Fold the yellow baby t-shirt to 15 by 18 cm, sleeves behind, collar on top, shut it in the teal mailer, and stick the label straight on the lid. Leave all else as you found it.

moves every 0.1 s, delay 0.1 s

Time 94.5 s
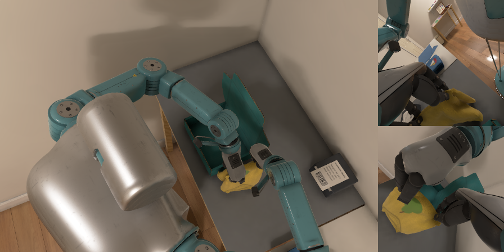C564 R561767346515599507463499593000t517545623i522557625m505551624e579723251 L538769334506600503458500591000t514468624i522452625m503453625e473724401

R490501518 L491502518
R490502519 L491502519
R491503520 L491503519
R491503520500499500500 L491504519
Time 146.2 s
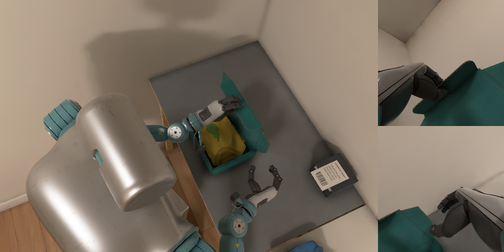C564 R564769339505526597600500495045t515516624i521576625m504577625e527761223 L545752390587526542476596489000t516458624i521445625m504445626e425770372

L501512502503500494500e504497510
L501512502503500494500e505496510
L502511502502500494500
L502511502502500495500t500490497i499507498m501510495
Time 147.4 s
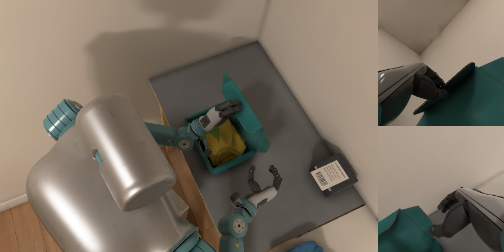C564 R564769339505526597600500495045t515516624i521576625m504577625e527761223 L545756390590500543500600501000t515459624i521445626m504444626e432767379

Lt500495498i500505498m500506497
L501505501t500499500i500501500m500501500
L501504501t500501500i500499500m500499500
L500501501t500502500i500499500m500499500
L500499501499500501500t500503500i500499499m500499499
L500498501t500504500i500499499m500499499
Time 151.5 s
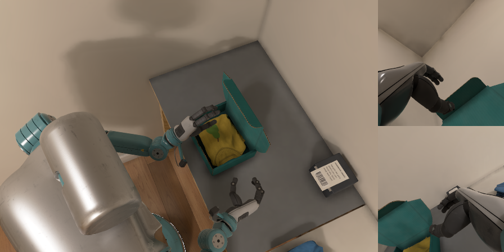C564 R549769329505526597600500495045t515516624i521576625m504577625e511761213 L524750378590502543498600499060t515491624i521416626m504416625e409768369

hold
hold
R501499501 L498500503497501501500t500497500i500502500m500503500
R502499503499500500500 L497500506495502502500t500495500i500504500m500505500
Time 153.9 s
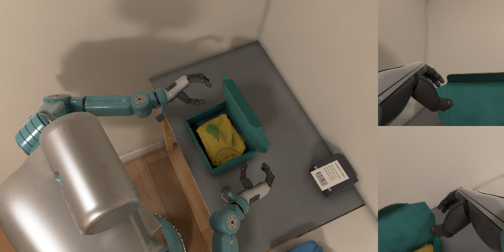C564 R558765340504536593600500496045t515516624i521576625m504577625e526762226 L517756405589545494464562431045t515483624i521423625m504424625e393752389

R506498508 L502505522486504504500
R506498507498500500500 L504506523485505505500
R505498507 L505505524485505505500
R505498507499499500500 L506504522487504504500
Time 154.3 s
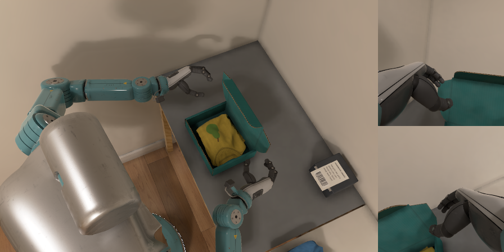C564 R560764343504538592600500496045t515516624i521576625m504577625e528762229 L518758414585548478455544422045t515483624i521423625m504424625e395742398

R503499505 L503502514492502503500
hold
L500500500
hold
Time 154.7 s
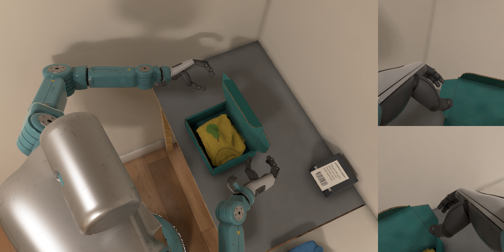C564 R561764346503539592600500496045t515516624i521576625m504577625e530761232 L519759420582548469451531419045t515483624i521423625m504424625e397735403

R501500500 L501501501499501500500
R503499503499500500500 L504503508494502502500
R505498506 L508505516489504504500
R506499508498500500500 L510504519486504504500
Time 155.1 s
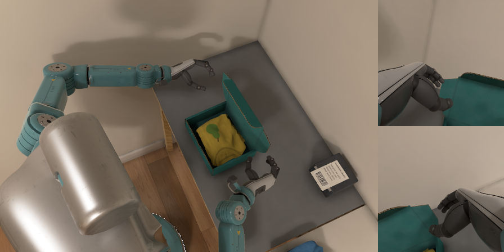C564 R562763346503539592600500496045t515516624i521576625m504577625e530761232 L520760420581548466449528418045t515483624i521423625m504424625e399733405

R506499508 L511504518486504504500
R505499508499500501500e508497509 L511504514486505505500
R506499508499500500500 L511502512487504505500
R507499508499500500500 L511502509493502503500
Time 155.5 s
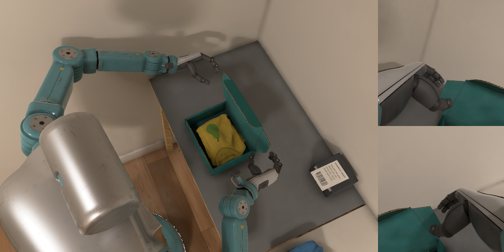C564 R564763349503541591600500496045t515516624i521576625m504577625e533761236 L524761427575544451443507418045t515483624i521423625m504424625e410720411

R507499508 L512502505
R508499508 L513502503
R509499508 L513502502
R508500508 L513502501
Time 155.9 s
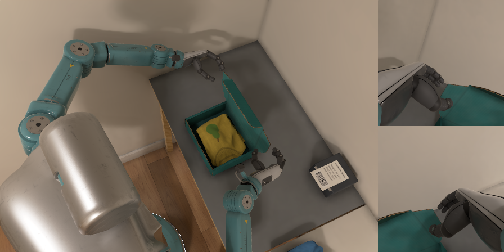C564 R567763353503542591600500496045t515516624i521576625m504577625e535760240 L529762430573542447441501419045t515483624i521423625m504424625e418716411

R506500507 L511502500
R503500506 L508501499
R501500506 L506501498499500500500
R500500506 L504500497
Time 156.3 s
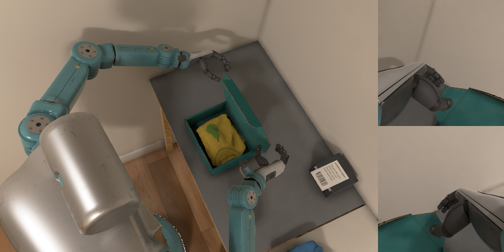C564 R570763356503542591600500496045t515516624i521576625m504577625e536760243 L534763430573542447441501419045t515483624i521423625m504424625e423717410

R499500505 L504500496
R498500505 L503500495
R498500505 L503500495
R498500506 L503500495
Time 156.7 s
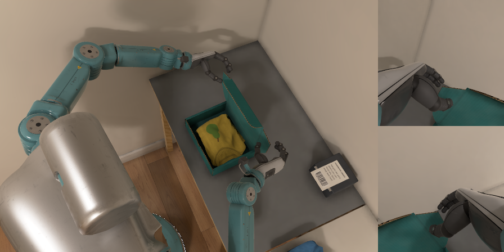C564 R570763358503542591600500496045t515516624i521576625m504577625e535761246 L536763428573542446441500419045t515483624i521423625m504424625e425717410

R498500506 L503500495
R498500505 L502500495
R498500504 L502500495
hold
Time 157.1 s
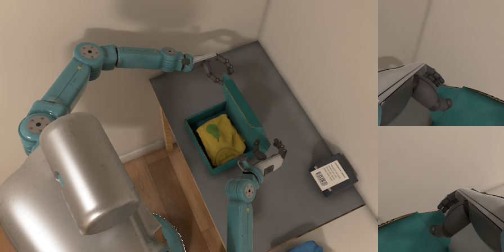C564 R569763361503542591600500496045t515516624i521576625m504577625e535761248 L537763426573542446441500419045t515483624i521423625m504424625e425717410

hold
hold
Rt500505500i500495500m500495500 Lt500495500i500505500m500505500
hold
Rt500505500i500495500m500495500 Li500505500m500505500
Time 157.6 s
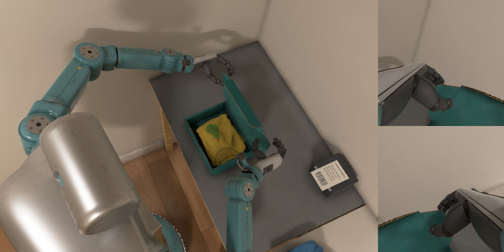C564 R569763361503542591600500496044t515517624i521576625m504576625e534761249 L537763426573542446441500419043t515482624i521424626m504424625e425718410

Rt500504500i500495500m500495500 Lt500496500i500505500m500505500
Rt500504500i500495500m500495500 Li500505500m500505500
Rt500504500i500495500m500495500 Lt500497500i500505500m500505500
Rt500504500i500495500m500495500 Lt500497500i500506500m500505500
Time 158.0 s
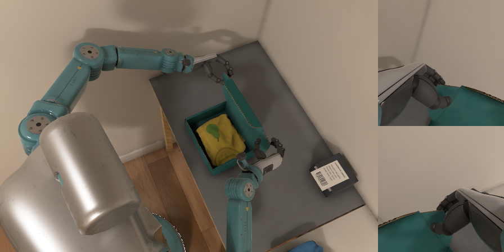C564 R569763361503542591600500496031t515523624i521569625m504569625e534761249 L537763426573542446441500419031t515477624i521431626m504431625e425718410

Rt500504500i500495500m500495500 Lt500496500i500506500m500505500
Rt500504500i500495500m500495500 Li500506500m500505500
Rt500504500i500495500m500495500 Lt500496500i500506500m500505500
Rt500504500i500495500m500495500 Lt500496500i500506500m500505500
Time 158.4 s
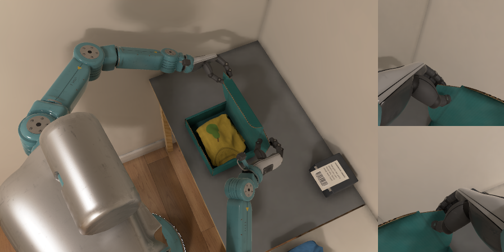C564 R569763361503542591600500496021t515527624i521563626m504563625e534761249 L537763426573542446441500419021t516473624i521438626m504437625e425718410

Rt500504500i500494500m500495500 Lt499496500i500506500m500505500
Rt500505500i500494500m500495500 Lt499496500i500506500m500505500
Rt500505500i500494500m500495500 Lt500496500i500506500m500505500
Rt500505500i500494500m500495500 Lt500495500i500505500m500505500
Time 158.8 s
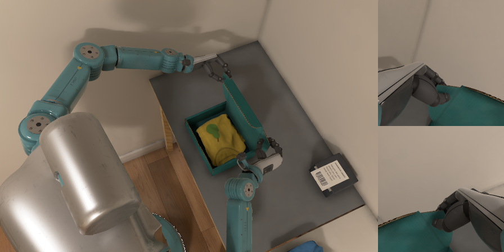C564 R569763361503542591600500496010t515532624i521556626m504557626e534761249 L537763426573542446441500419010t515469624i521445626m504443625e425718410

Rt500505500m500494500 Lt500495500m500505500
Rt500502499i500497499m500499499 Lt500499500i500503499m500501499
Rt501507497i499495497m500498498 Lt501495499i500506498m500501499
Rt501512495i499493496m500497497 Lt501490497i499508497m500502498
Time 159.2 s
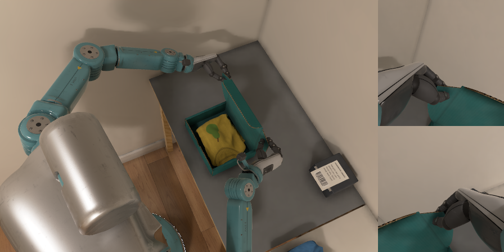C564 R569763361503542591600500496003t515535625i522552626m504553626e534761249 L537763426573542446441500419004t515466625i521448626m504447626e425717410

Rt502513495i499494497 Lt502485495i499508497m500504498
Rt501512497m500496498 Li499506498
Rm500495498 Lt501484495i500506498m500504499
hold
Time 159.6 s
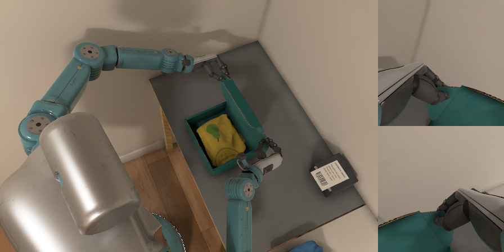C564 R568763361503542591600500497000t515537624i521550625m504554625e534761249 L537763425573542446441500420000t515466624i521452625m504449624e425717410

Li500507497
hold
hold
hold
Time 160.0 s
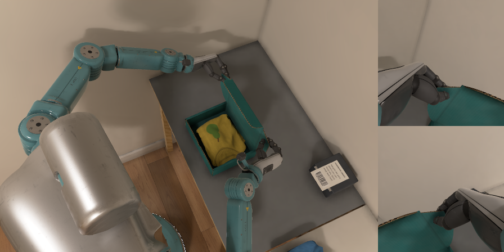C564 R568763361503542591600500497000t515537624i521551625m504554625e534761249 L537763425573542446441500420000t515466625i522453625m504450625e425717410

L500500501
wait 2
R499500500
R497500499500502500500 L498500500501498500500t502485495i498505498
R495500498500503500500e497502501 L496500498500497500500
R493500498500503500500 L495500496500496500500
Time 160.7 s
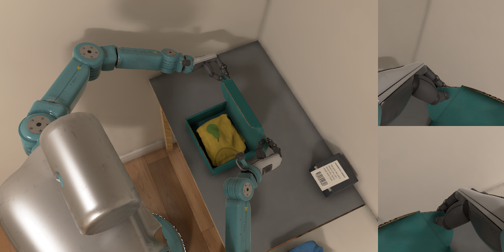C564 R568763361505542591600500495000t515538624i521551625m504554626e534762249 L537763425574542447442500419000t515466625i521453624m504450625e424717410

R493500499500504500500 L495500495500496500500
R493500500500505500500 L495500494500495500500
R492500500500505500500 L496500493500495500500
R492500501500505500500m501494497 L497500493500495500500
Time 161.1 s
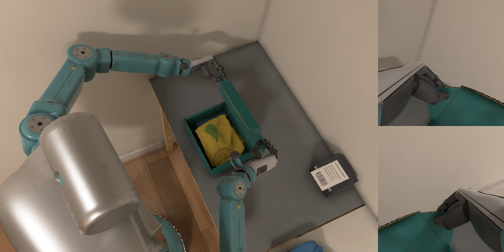C564 R565763360511542590599500489000t514538624i521551625m504555626e531763250 L534763424577543452447500415000t515466624i520452625m504449625e419720410

R492500502500506500500 L498500492500494499500t502485495i500505498m501505497
R492500503500506500500 L499500491500494499500
R492500504500506501500 L499500491500494500500
R492500505500506501500t503508497m500492496 L500500490500494500500
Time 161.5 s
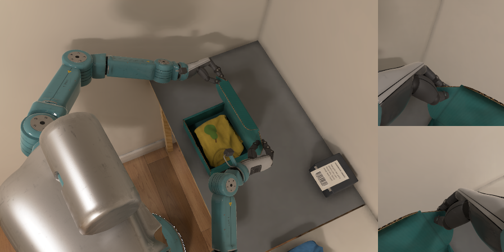C564 R563763360519542589598499480000t514539624i521551625m505555626e526766253 L533763423581543460455500411000t515465624i521452625m504449625e415725409

R492500505500506500500 L501500489500495499500
R492500506501505500500 L502500489499495499500
R492500506501505500500 L503500488499495499500
R492500506500505500500e496500513 L503500488500495499500e501508496
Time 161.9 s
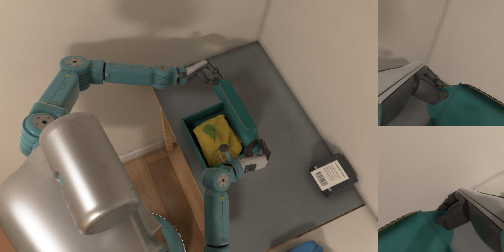C564 R561763360526542587596500471000t514540623i521552625m504555626e522768258 L532763421584543467464500407000t515463624i521451625m504449625e412729407

R492500507500505500500e500498512 L503500488500496499500e502507497
R493500507501504500500e501498512 L504500488499497500500e503508496
R494500507501503501500e500498511 L504500488499497500500t503488496i499509497e503508496
R495500507500503501500t504505498i499491496m500491495e498499511 L504500489499498499500
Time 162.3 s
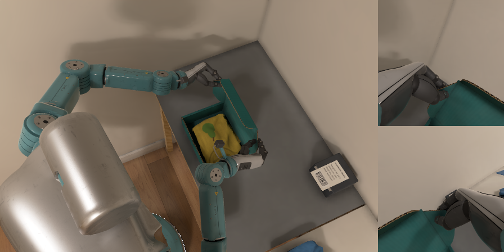C564 R560763361533542584593499463000t514541623i521552625m504555626e521768261 L531763420586543474472500404000t515463624i521450626m505450624e412732406

R495500507500502500500 L504500490500499499500
L504500491
L504500491
hold
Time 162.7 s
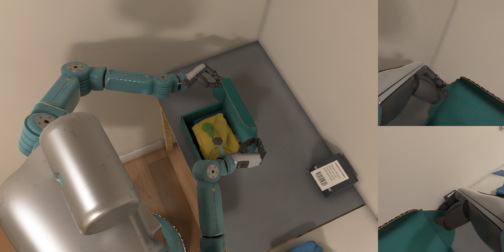C564 R559762362536542583592499460000t514540622i521552625m503555625e520767264 L531763419588543478475501403000t517463624i522448626m505450624e412734405

hold
R496500505501501501500 L505501491499502499500
R496500505501502501500 L505501490499501499500t500488496
R496500506500503500500 L505500490
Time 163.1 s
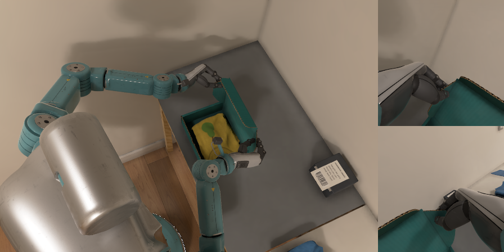C564 R559762362538542583591500459000t514540622i521552625m503555625e520767264 L532763419588543478476501403000t517463624i522448626m505450624e412735405

R496500506500503500500 L505500489499502500500
R495500507501503500500 L506500488499502500500
R495500507501504500500 L506500487
R495500507500504501500 L506500487499501499500
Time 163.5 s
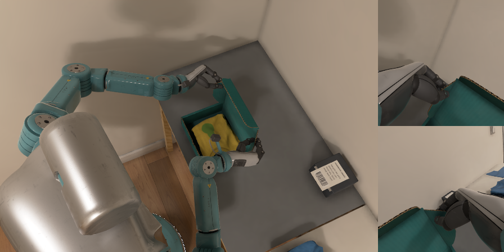C564 R558762362543542580588499453000t514540622i521553625m503554624e518768267 L532763418588543480477500403000t517463624i522448626m505450624e412735404

R496500507500503501500t504506499i500491497m501495498 L505500489
R496500507500502500500t503508498m501497499 L505500491
R495500508500501500500 L505500490500501500500
R495500508500501500500 L505501490
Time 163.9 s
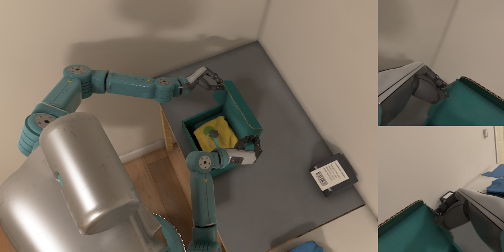C564 R558763363547542577585500448000t517538624i522554626m504552624e515767271 L532763416588543481478500402000t517463624i522448626m505450624e413736404

R494500509t500508497 L506500489499501499500
R494500510501500500500 L506500488
R494500511 L506500487
R494500511500499501500t498507498i498488496
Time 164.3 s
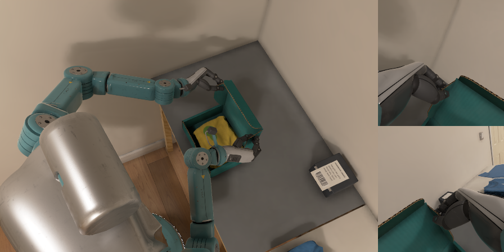C564 R557763364551542575583499445001t518539623i522556626m504553624e514767274 L532762416589543483481501402000t517463624i522447626m504449624e413737403

R494500510 L507501487499503499500t499489496i498513495
Rt498509497i499486495m500495498
R496501508501497500500 L507501487499503500500i498514495m500504499
hold
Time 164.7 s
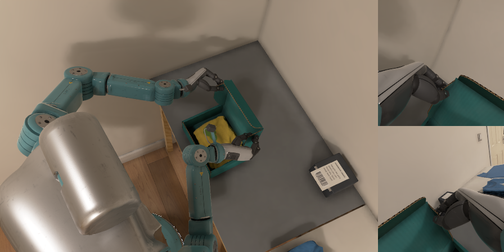C564 R556762365552543574582499443004t517539623i521559627m504556626e513767276 L532762416589543484482501402000t517462624i521446627m504449624e414737403

R496501507
hold
R496501507 L507501489499504499500t500506500i500499500m500500501
Lt499510501m501500500
L506501489t498512502i500501500m500501500
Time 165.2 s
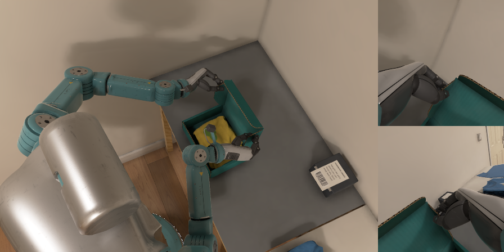C564 R556762365552542574582499443003t517539623i522559627m504556626e512767276 L533762415589543484482501402001t517463624i521446627m504448625e414737403

Lt497514502m500503498
Lt497514501
Lt496515500i500506498
Rt500508497 Lt497515499i500504499m500499500
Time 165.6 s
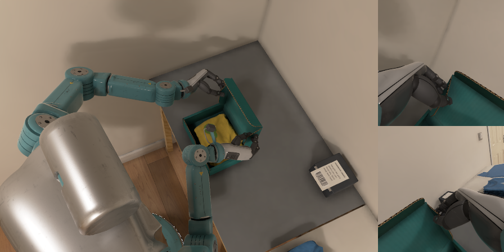C564 R556763366551542575583500444002t517540623i522558627m504555625e512767276 L533762414589543482480500402021t515481626i521441628m504449625e414738403

Lt497515499i500504499m500499501
Lt498515498
Lt498513498
Lt498512498
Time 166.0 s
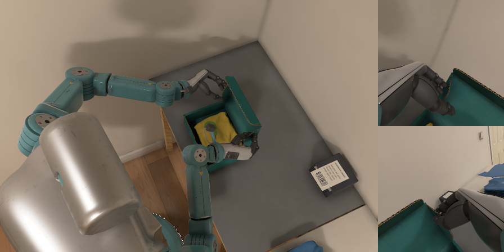C564 R556763366550542575583500444000t517540623i522557627m504554625e512767276 L534762414589542482480500402041t511499625i522439628m504448625e414738403

Lt499509498
Lt499510497i500504499
Lt499512495
Rt500494500i500501500m500500501 Lt499511496
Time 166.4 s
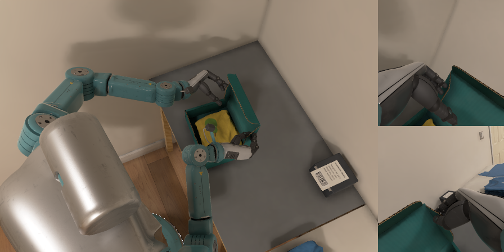C564 R556763367550542576583500445000t517539623i522555626m504553625e512767276 L534762413589542482480500402053t510512622i522440628m504448626e414738403

Rt499489502m500500501 Lt499507497
Rt498487503m500500499 Lt499502499
Rt497486502i500499500m500500499 Lt499504498
Rt497485502m500499499
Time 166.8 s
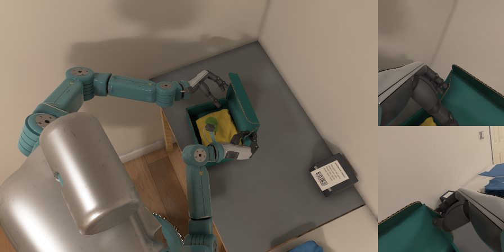C564 R555763367550542576584500445010t516530625i522557627m504553625e512767276 L534762413589542481479500402061t508520619i522441628m504448626e414738403

Rt497485501m500499500
Rt498485500
Rt498485499i500499500
Rt498485499
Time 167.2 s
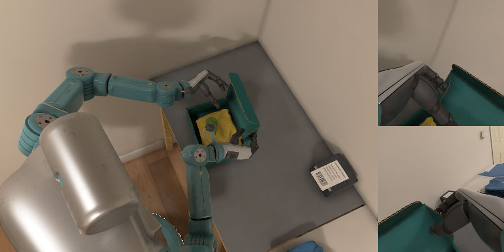C564 R555763367550542576584500445027t513513626i522557627m504554625e512767276 L534762413589542481479500402064t508523618i522441628m504448626e414738403

Rt498485498
Rt498486497
Rt498486496
Rt498486495 Lt500499500
